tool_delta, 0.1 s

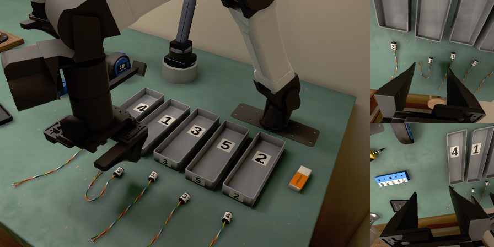R -198 296 619, 1 100 -5, 86 -3 -50, 75. L -99 384 409, 1 100 0, 85 -1 -53, 75. Camera 450, 3 62 78, 100 -4 0

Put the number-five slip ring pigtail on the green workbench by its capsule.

L506503482
